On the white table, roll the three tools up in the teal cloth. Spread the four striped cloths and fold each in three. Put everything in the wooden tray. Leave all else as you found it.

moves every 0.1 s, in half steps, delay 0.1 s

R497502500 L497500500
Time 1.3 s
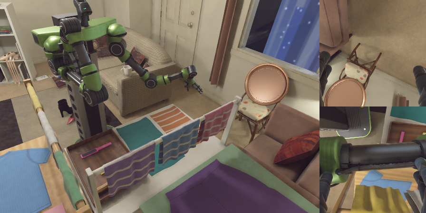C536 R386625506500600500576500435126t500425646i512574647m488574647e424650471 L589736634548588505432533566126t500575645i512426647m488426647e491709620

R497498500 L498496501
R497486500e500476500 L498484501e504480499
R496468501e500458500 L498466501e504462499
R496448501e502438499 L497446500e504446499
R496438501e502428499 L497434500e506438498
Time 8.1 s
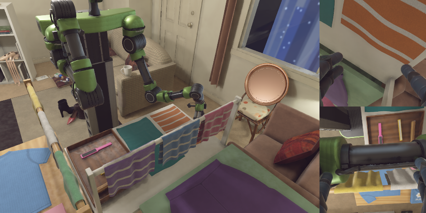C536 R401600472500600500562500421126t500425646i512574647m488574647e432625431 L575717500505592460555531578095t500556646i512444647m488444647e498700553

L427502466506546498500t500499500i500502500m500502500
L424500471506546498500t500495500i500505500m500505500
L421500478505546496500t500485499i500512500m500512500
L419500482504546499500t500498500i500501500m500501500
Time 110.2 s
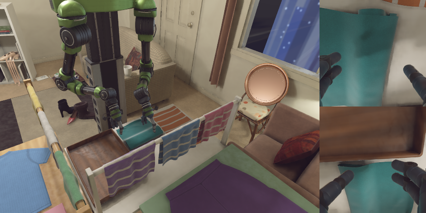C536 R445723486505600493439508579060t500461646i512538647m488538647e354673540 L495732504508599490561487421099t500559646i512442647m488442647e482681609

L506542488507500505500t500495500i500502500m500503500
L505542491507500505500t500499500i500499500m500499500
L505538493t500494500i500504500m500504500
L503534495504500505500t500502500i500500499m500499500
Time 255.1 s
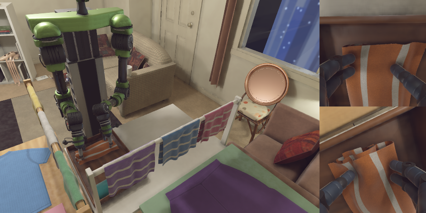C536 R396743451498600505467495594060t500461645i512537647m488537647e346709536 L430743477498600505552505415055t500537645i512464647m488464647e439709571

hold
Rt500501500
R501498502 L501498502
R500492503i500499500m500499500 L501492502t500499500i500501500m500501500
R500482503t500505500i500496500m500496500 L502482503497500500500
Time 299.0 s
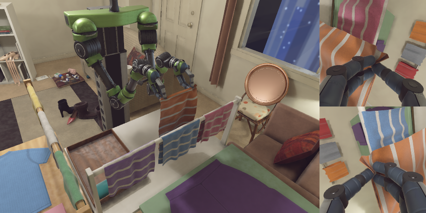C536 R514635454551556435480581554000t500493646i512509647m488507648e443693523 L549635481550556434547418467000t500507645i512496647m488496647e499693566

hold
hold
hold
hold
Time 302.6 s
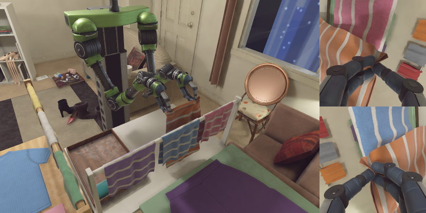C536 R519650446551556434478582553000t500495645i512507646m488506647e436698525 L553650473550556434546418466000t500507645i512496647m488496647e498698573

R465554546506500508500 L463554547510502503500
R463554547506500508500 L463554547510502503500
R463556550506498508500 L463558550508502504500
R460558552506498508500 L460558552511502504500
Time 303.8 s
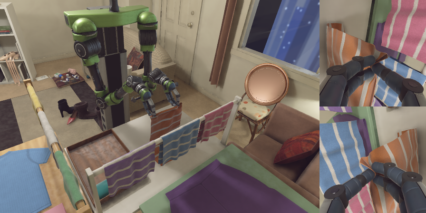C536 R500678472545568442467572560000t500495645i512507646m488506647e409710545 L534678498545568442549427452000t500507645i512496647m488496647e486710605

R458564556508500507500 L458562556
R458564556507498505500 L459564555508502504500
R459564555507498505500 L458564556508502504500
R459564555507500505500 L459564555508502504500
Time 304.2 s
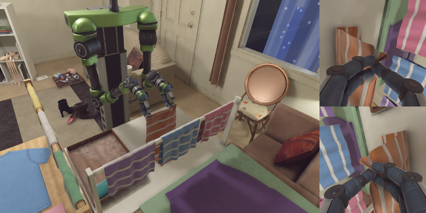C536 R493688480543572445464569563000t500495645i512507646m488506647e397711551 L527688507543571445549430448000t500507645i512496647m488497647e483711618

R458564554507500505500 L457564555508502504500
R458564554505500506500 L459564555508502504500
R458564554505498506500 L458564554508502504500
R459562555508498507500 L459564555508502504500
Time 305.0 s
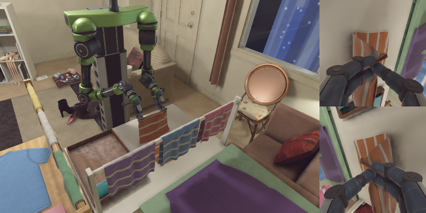C536 R480708498538578451460562567000t500495645i512507646m488506647e372708557 L514707524538578450550437441000t500507645i512496647m488497647e483708644

R458564554 L459564555508502504500
R458564556505498506500 L458564556508502504500
R458566556505498506500 L458564556508502504500
R458566556507498505500 L458564556508502504500
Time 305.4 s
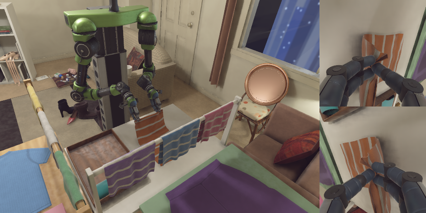C536 R473718506536580453458559569000t500495645i512507646m488506647e361705555 L507717532536581453551441438000t500507645i512496647m488497647e487704654

R458564554507500505500 L459564555
R461560551507500505500 L461562551505502503500
R463558550m500482491 L463560550505502503500
R465554546505498506500 L466554545508502504500
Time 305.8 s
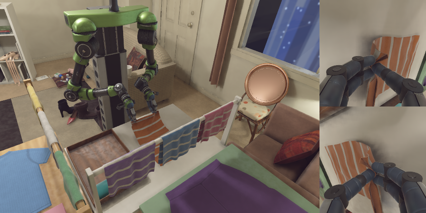C536 R467727515534583456456556570000t500495645i512507646m488506647e353701550 L501727541534583455551444435000t500507645i512496647m488497647e495700661

R467550542 L470550542508502504500
R470544536 L471544538
R473542534504500502500 L473540534
R476538531 L476538531
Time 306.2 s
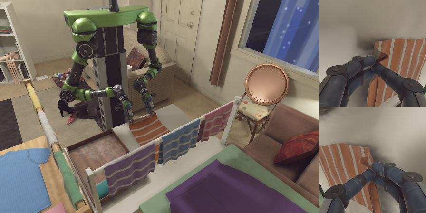C536 R461735521533584457454554571000t500495645i512507646m488506647e350699543 L495735548533585458551447433000t500507645i512496647m488497647e502698663

R480534529 L477534529
R481532528 L480532526
R481528525 L481528525
R485524520 L485522520
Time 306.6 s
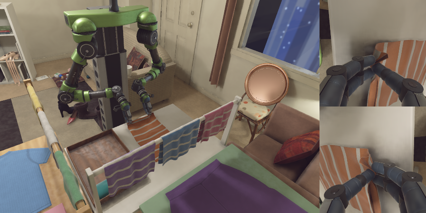C536 R458740526533585458454553572000t500495645i512507646m488506647e349698537 L492740552533585458551447433000t500507645i512496647m488497647e509697661

R488516514 L488518514
R493510508
hold
hold
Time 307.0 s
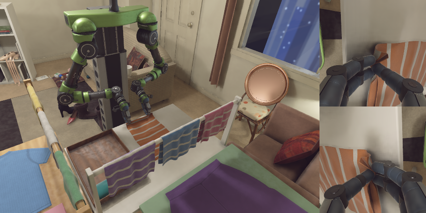C536 R456743528533585458454553572000t500495645i512507646m488506647e350698534 L490743554532585458551447433000t500507645i512496647m488497647e512696660

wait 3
R502502499
L500502500
hold
hold
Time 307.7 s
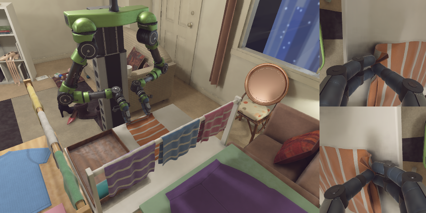C536 R456743528532585458454553572000t500495645i512507646m488506647e350698535 L490743554532585458552447433000t500507645i512496647m488497647e512696660

Ri500486493 Lm500517491
Rt500512492i500492496m500489494 Lt500486492i500510494m500509494
Rt500497498i500503499m500503498 L500502500t500501498i500496499m500495498
Rt500486500i500511501m500512500 Lt500512500i500487500m500486499
Rt500485501i500513502m500514501 Lt500514501i500486500m500485500
Rt500488501 Lt500512501i500488501m500488501
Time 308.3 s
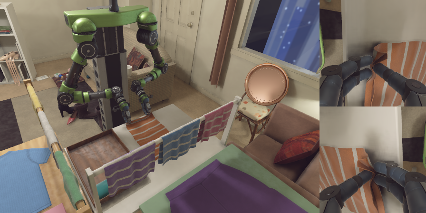C536 R456743528532585458454553572014t500484645i512515646m488515646e350698535 L490743554532585458552447432013t500516645i512486646m488486646e511696660

Rt500495500i500505500m500505500 Lt500505501i500495501m500495501
Rt500499500i500501500m500501500 Lt500501500
hold
hold
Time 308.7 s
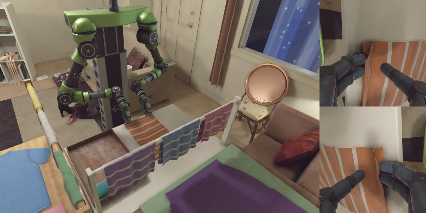C536 R456743528532585458454553572023t500480645i512519647m488519647e350698535 L490743554532585458552447432023t500520645i512481647m488481647e511696660

hold
R498500504 L497502502
R495498509501500502500t500499500i500501500m500501500 L493500508501500502500t500501500i500499500m500499500
R488494514504502502500 L490494513502500503500
R486490518507502505500t500498500i500502500m500502500 L486490518507500505500t500502500i500498500m500498500
R483486521509502505500 L483484521508500507500t500501500
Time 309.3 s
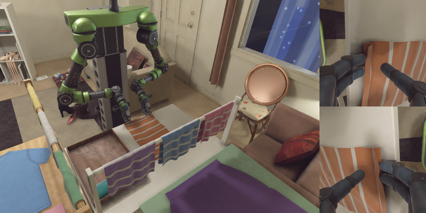C536 R455742530531586460454551573025t500478645i512520647m488520647e350697533 L489742556531586459552449432025t500522645i512480647m488480647e513696660

R483480524512502508500 L482480522512500508500t500501500
R483470524516500510500i500501500 L483470524516500510500
R483464524520500515500t500499500i500501500m500501500 L483464524520500515500t500501500m500499500
R485462520522500518500 L485462522524500517500
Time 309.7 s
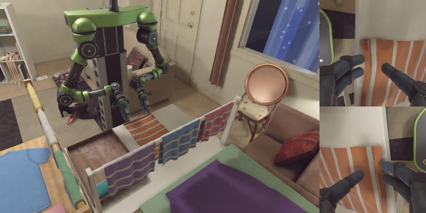C536 R452737534526590466452543577027t500477645i512521647m488521647e350697532 L486737560526590466555457428027t500523645i512479647m488479647e515696659

R488466517522498518500 L487464516522500518500
R493476511518498514500 L492476509518500514500
R498488504513500510500 L497488502513500510500
R502496496508500507500 L500498497
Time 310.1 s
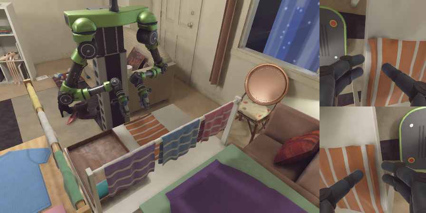C536 R451733536519595476448530580028t500477645i512522647m488522647e350698536 L484733562519595476558470424028t500523645i512479647m488478647e510697661

R504500492507500505500 L505500493507500505500
R507502489505500503500 L507502489505500503500
R510502487505500503500 L510502487505500503500
R512502483505500503500 L512502483505500503500
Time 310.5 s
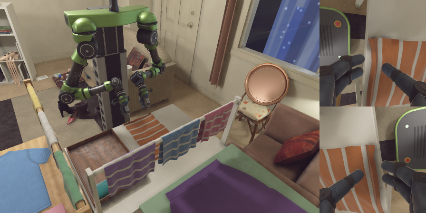C536 R451733534516597480448526581028t500477645i512522647m488522647e351699541 L485733561516597479559474423028t500523645i512479647m488478647e505698661

R515502480505500503500 L515502480505500503500
R517502476505500503500 L517502476507500505500
R519502472505500503500 L520502474
R522502467505500503500 L524502469504500505500
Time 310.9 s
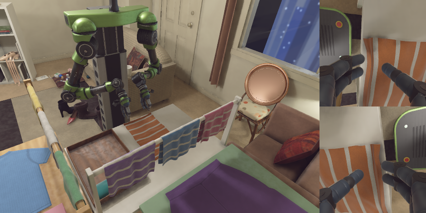C536 R454733531514598483447522582028t500477645i512522647m488522647e353701547 L488733557514598483559478423028t500523645i512479647m488478647e497700660

R524502463504500505500 L527502466505500503500
R527502460504500505500 L529502459505500503500
R530502458504500505500 L530502458505500503500
R534502455505502503500 L532502454505500503500
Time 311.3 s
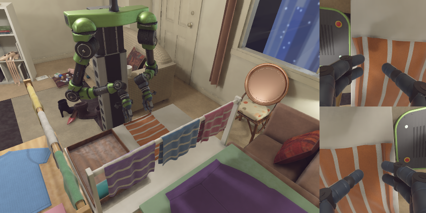C536 R458733525511598485447518583028t500477645i512522647m488522647e359704554 L492733551511598486560482422028t500523645i512479647m488478647e489703655

R535502451505502503500 L535502451504500505500
R537502447505500503500 L539502446504500505500
R541502442505500503500 L541502442505500503500
R544502437505500503500 L546502438505500503500
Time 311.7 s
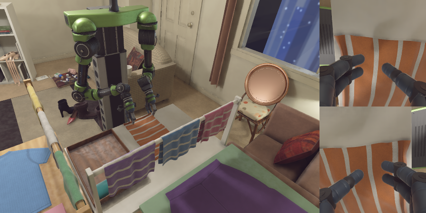C536 R464733517509599489447514583028t500477645i512522647m488522647e370707557 L498733543509599488560485421028t500523645i512479647m488478647e483707646

R547502434505500503500 L547502434
R551502429 L552502431504500502500
R553500425504500505500 L554500426505500503500
R556500422504500505500 L557500421505500503500
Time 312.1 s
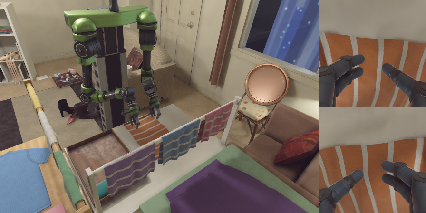C536 R472733506507599492446511584028t500477645i512522647m488522647e384710556 L506733532507599491560489421028t500523645i512479647m488478647e481710631

R559500417505500503500 L559500417505500503500
R564502413504500502500 L564502413505500503500
R565502408504500502500 L566502409
R569502404502500503500 L569502407504500505500
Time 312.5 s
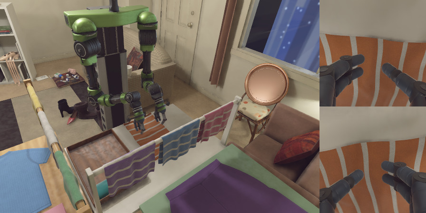C536 R482733492504600495446507584028t500477645i512522647m488522647e400711549 L516733518504600495561493421028t500523645i512479647m488478647e484711614

R571500400504500505500 L573502402502500503500
R576500396504500505500 L576500396504500505500
R579500391505500503500 L579500391504500502500
R583502386504502502500 L583500386504500502500
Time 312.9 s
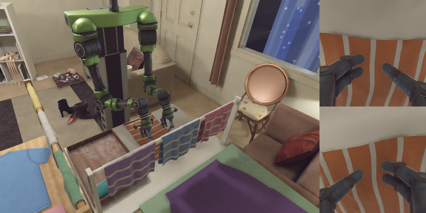C536 R495734476502600498446503584028t500477645i512522647m488522647e416708537 L528733502502600497561497421028t500523645i512479647m488478647e491708595

R583502386504502502500 L583502383504500502500
R573500396 L574500398502500503500
R559500417501500502500 L559500417
R537498447 L537500450
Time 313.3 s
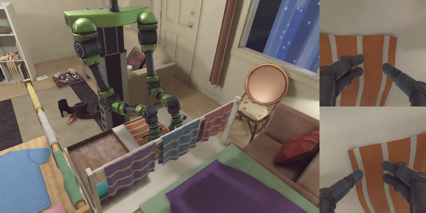C536 R507734459500600500447500585028t500477645i512522647m488522647e431700525 L541734485500600500561500421028t500523645i512479647m488478647e499700577

R517500476500500500500 L519500475500500500500
hold
R500500500
L498500501
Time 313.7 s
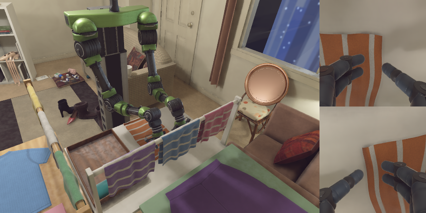C536 R509734456500600500447500584028t500477645i512522647m488522647e433698522 L543733482500600500561500421028t500523645i512479647m488478647e501698574

hold
R501506502 L498506501
R501514502 L500514500
R502526503501500502500 L503526500
R505538503 L504538499501500502500
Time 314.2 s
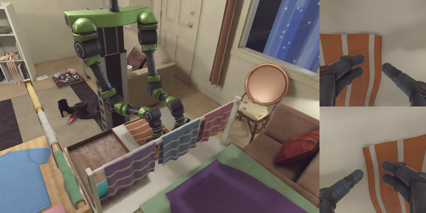C536 R510735456500600500447500585028t500477645i512522647m488522647e433698522 L543734482500600500561500421028t500523645i512479647m488478647e501698574

R505544503 L506544501
R505544503503500500500 L503544500502500503500
R504538502 L503538500
R502532503503500500500 L501532502
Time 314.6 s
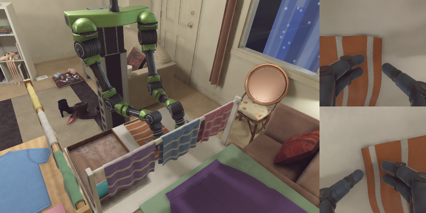C536 R511741456499600502447498584028t500477645i512522647m488522647e434698522 L544741481499600502561502421028t500523645i512479647m488478647e501698574

R501526502 L500526500
R498522501 L498524501
R498518501 L498518501
R498514501 L498512501
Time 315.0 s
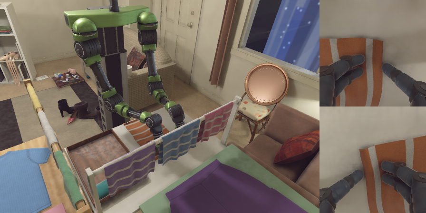C536 R511745456499600502447497584028t500477645i512522647m488522647e434698522 L544745481498600502561502421028t500523645i512479647m488478647e501698574

hold
Li500499500
hold
L500504500
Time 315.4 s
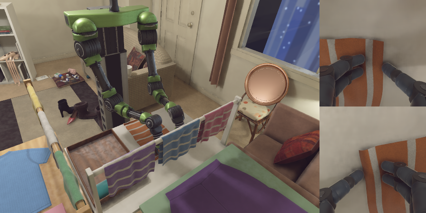C536 R511746456499600502447498585028t500477645i512522647m488522647e434698522 L544746481498600502561502421028t500523645i512478646m488478647e501698574

Li500498499
Rt500500501
Rt500503501i500496500m500495500 Lt500496500i500504500m500505500
Rt500504500i500495500 Li500504500
Rt500505500i500495500m500494500 Lt500495500m500506499
Rt500506500i500495500m500494500 Lt500495500i500505500m500506500
Rt500505500i500495500m500494500 Lm500505500
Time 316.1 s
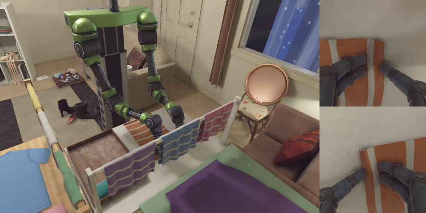C536 R511746456499600502447498585020t500481646i512517647m488517647e434698522 L544746481498600502561502421019t500519645i512481646m488483647e501698574

Rt500505500i500495500m500494500 Lt500495500i500504500m500505500
Rt500506500i500494500m500494500 Lt500495500i500505500m500505500
Rt500505500i500494500m500494500 Lt500495500m500505500
Rt500505500i500494500m500494500 Lt500495500i500505500m500505500
